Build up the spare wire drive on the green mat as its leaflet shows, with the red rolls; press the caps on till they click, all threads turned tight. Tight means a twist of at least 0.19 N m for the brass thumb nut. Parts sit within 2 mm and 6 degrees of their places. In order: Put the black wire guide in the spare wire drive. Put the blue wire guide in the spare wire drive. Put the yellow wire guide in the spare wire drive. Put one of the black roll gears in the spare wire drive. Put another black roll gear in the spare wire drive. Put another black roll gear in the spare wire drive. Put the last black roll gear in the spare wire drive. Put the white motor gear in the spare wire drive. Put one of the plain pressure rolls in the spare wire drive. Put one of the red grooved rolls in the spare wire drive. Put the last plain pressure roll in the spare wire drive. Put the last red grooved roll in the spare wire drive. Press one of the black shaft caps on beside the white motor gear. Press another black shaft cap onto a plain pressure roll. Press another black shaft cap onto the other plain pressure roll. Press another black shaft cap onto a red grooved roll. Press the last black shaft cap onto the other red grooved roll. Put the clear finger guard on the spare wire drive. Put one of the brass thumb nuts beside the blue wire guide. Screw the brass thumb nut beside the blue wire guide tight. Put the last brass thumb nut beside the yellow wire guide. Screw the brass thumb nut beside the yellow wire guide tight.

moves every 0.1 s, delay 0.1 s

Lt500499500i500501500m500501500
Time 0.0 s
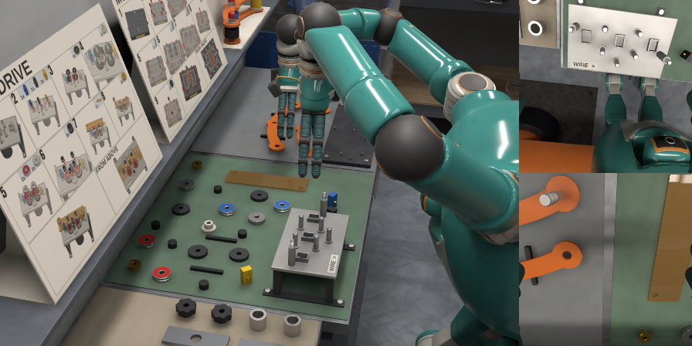C531 R520700646500600500484500401126t500425646i512574647m488574647e584653684 L526657529500600500516500599126t500575645i512426647m488426647e553619462

R500497500 Lt500491500i500509500m500509500
R500491500 Lt500488500i500512500m500512500
R503486499 Lt500489500i500511500m500511500
R507482499 Lt500492500i500511500m500511500
R516483498 Lt500493500i500511500m500511500
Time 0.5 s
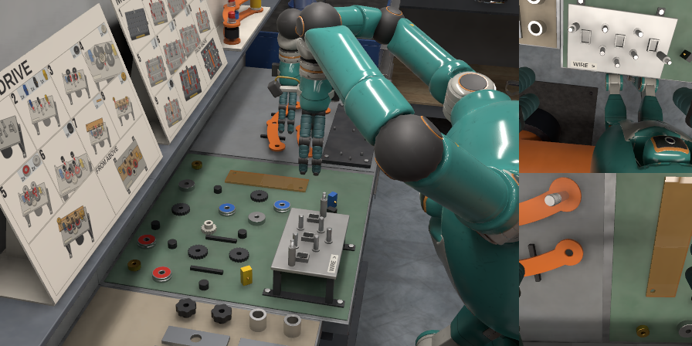C531 R521696646500600500484500401126t500425646i512574647m488574647e584652683 L526657529500600500516500599107t500563646i512439647m488439647e553619462

R527486496 Lt500494500i500511500m500511500
R539490494 Lt500494500i500511500m500511500
R549492492 Lt500494500i500511500m500511500
R554494492 Lt500493500i500511500m500511500
R555495491 Lt500492500i500511500m500511500
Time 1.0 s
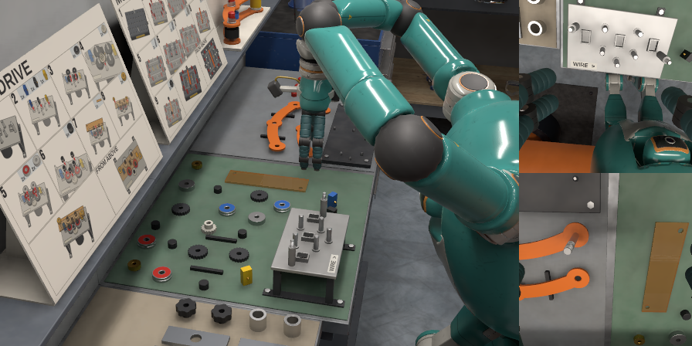C531 R540689643499600501484501401126t500425646i512574647m488574647e595648688 L526657529500600500516500599081t500553646i512455647m488455647e553619462

R550496492499499499500 Lt500491500i500512500m500512500
R543497493 Lt500491500i500512500m500512500
R532497495 Lt500491500i500512500m500512500
R520498497 Lt500491500i500506500m500506500
R510500498 Lt500489500i500505500m500505500
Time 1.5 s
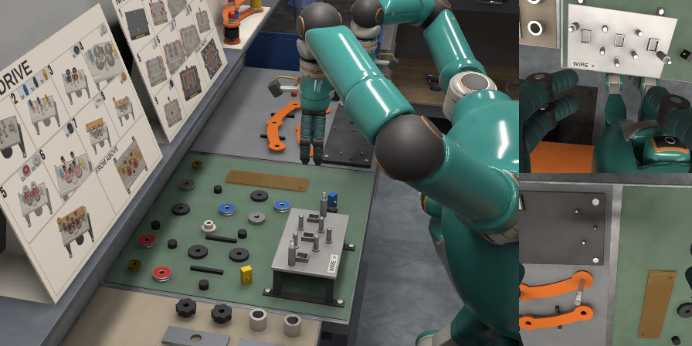C531 R563687640499600500485500401126t500425646i512574647m488574647e614646691 L526657529500600500516500599051t500540646i512472647m488472647e553619462

R504500499 Lt500488500
Lt500498499i500503499m500503499
Lt500493498i500507498m500507498
Lt500495500i500501500m500501500
R500497500 L501496500t500492499i500503500m500503500e495503500
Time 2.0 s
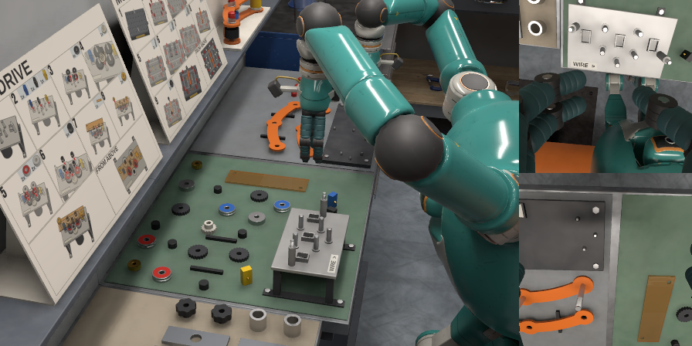C531 R565687639500600500485500401126t500425646i512574647m488574647e616646691 L526657529500600500516500599033t500529645i512478646m488478646e553619462

R501488500500500501500e501491500 L502487499500500501500t500489497i500506498m500506498e489505500
R501479500e502484500 L502478499t500500501i500498500m500498500e488501501
R501473500501500501500e500481499 L502473499500500501500t500503501e490496504
R501475500e499483499 L501475499500500501500e493494505
R501480500500500501500e499486500 L501480500e496492504
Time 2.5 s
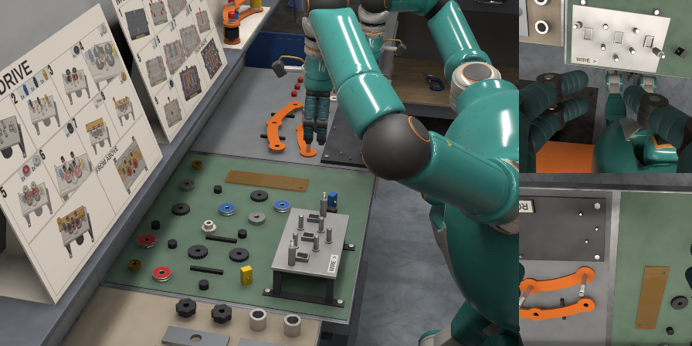C531 R565677639498600500485500401126t500425646i512574647m488574647e616640691 L527646529498600500516500599029t500524645i512478646m488478646e549619463

R500481500e500484500 L501481500e499489504
R499481500e500483498 L500481500e501489505
R499486500500500499500e497489498 L497488500500500499500e501494506
R498496500500500497500e495496499 L494499500499500498500e501497505
R497502501e497499499 L495503501
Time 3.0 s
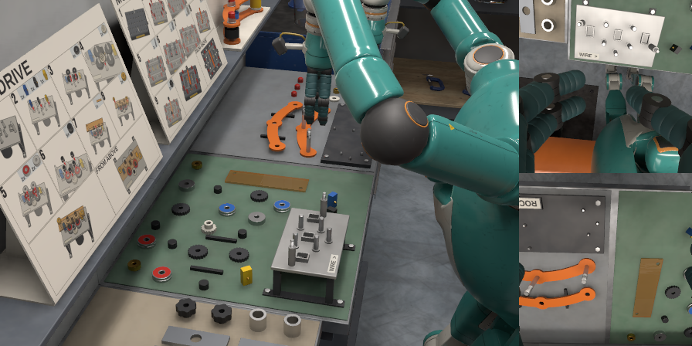C531 R565667639499600500485500401126t500425646i512574647m488574647e616632691 L527637529498600500516500599032t500525645i512476646m488476646e548614465

Re498503500 L498504501500500499500
hold
L501496500
hold
B500499500
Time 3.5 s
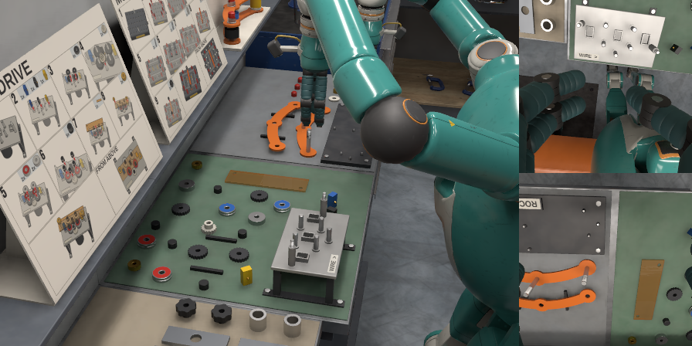C531 R565668640500600500484500401126t500425646i512574647m488574647e614633690 L526638529500600500516500599032t500525645i512476646m488476646e549614466

B500495499
B500490498
B501485497
B501480496
B501476496
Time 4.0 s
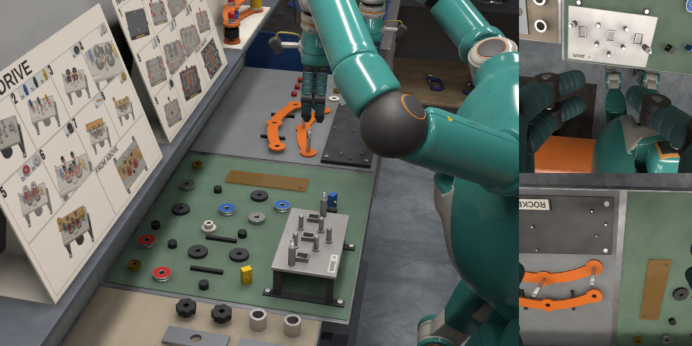C531 R566668645500600500484500401126t500425646i512574647m488574647e616633694 L526638534499600500517500599032t500525645i512476646m488476646e549614470

B501473495
B502470494
B502467494
B501465494
B501464493
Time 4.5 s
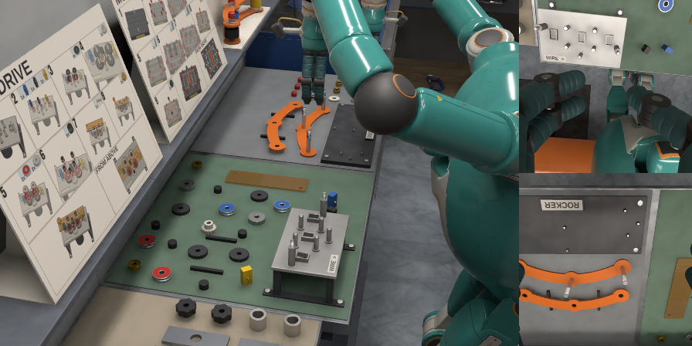C531 R570668663500600500482500402126t500425646i512574647m488574647e620633710 L527638553499600500519500598032t500525645i512476646m488476646e549614487

B502464493
B502464493
B501465493
B501467494
B501470495
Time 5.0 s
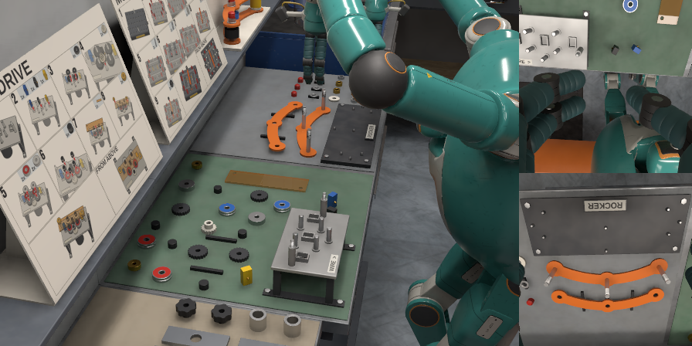C531 R575668684500600500479500402126t500425646i512574647m488574647e627633730 L530638576500600500522500598032t500525645i512476646m488476646e549614509

B501474495
B501478495
B501482496
B501486498
B501491499
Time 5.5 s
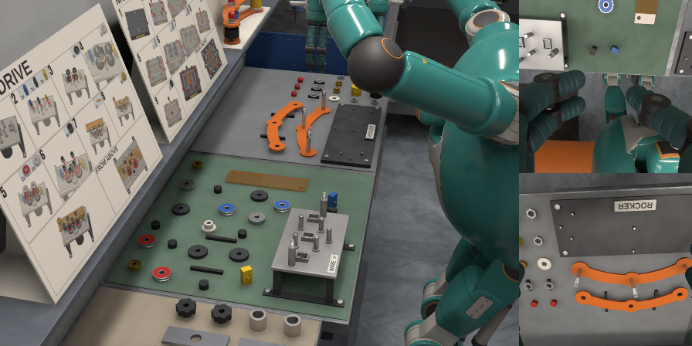C531 R579668698500600500477500403126t500425646i512574647m488574647e632633744 L532638590499600500523500597032t500525645i512476646m488476646e550614525

hold
hold
hold
hold
hold
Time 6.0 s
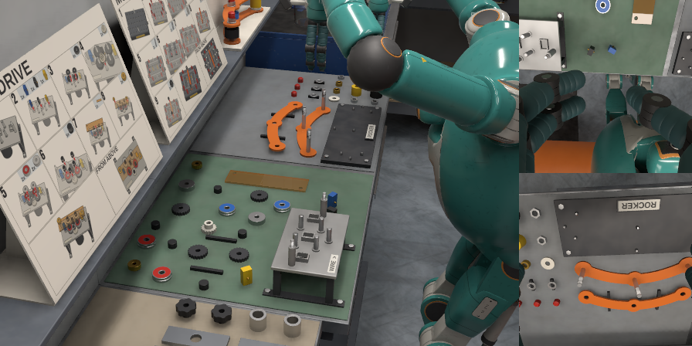C531 R579668699500600500477500403126t500425646i512574647m488574647e632633746 L532638591499600500523500597032t500525645i512476646m488476646e550614527

hold
L499504500
L498514498500502501500
L498527497499505501500
L499540497499507501500e498516487
